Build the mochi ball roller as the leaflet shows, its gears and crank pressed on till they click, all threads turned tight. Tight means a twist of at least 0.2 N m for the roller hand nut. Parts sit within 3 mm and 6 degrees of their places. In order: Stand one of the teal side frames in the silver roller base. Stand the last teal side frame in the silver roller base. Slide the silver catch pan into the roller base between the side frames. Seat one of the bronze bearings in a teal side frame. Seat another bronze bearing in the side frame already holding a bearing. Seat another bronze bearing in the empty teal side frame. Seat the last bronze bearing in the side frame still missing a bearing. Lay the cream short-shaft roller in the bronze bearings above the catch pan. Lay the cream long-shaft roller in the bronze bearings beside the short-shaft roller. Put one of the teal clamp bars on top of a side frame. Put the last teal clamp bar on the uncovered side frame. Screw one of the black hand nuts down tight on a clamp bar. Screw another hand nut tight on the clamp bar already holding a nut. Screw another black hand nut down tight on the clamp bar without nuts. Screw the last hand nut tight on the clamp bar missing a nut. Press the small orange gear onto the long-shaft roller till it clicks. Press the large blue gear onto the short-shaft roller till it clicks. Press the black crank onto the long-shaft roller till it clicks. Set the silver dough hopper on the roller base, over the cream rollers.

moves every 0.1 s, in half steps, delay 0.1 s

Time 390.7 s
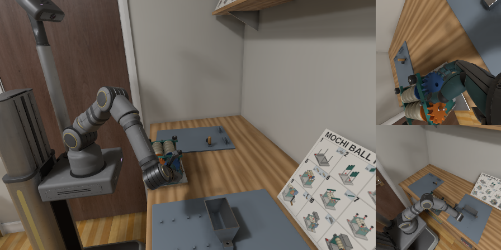C521 R480614438483500599551585509049t513508605i519569605m506571605e433544436

R500498512
R498498513
R497500511
R497500511
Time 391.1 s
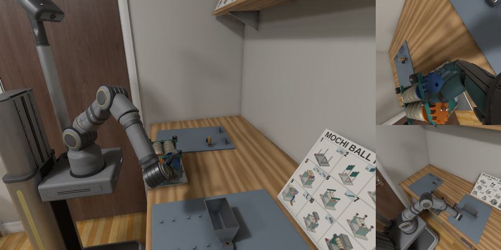C521 R479614441483500599551585509049t513508605i519569605m506571605e432543437

R497498511
R498498513
R500500512
R499500510
